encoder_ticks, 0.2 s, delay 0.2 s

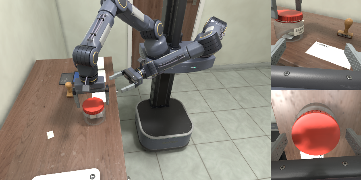R joints 40 42 13 59 -28 71 154, 504 -548 93, 0 0 -100, 3 -100 0, 110. L joints -34 95 37 81 -13 -50 132, 350 -433 71, 41 -91 -9, -91 -41 0, 110. Torso joints 524. Camera 1092 -479 630, -76 15 -63, 16 99 3
2507,2527,2200,2716,1734,2857,3801,110,1665,3134,2474,2973,1903,1485,3547,110,524

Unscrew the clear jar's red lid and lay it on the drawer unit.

2512,2533,2199,2720,1738,2844,3798,70,1665,3134,2474,2973,1903,1485,3547,110,524
